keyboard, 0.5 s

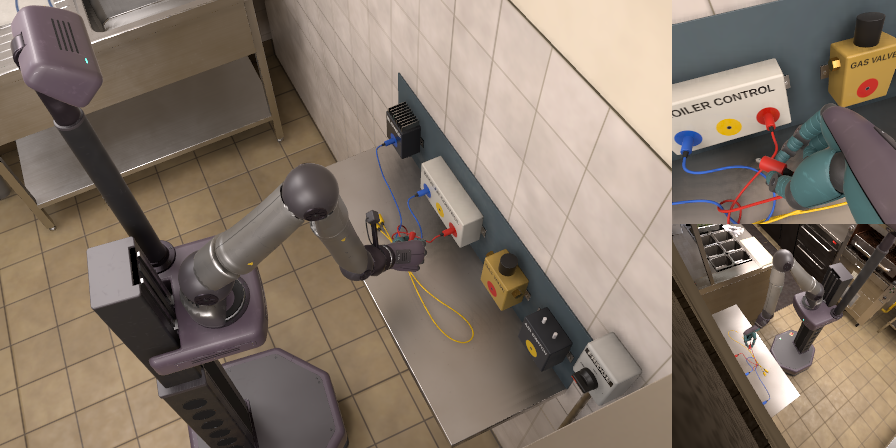R 70 1387 845, 9 72 69, 99 1 -13, 3, tips 17 34 124, 16 59 125, 7 45 62, -10 43 56, -22 42 51. Base. Camera 1541, -7 84 54, 100 9 0

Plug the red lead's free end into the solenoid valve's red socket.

> d59 f2 s95 k1 e20 x3 middle 0 0 1
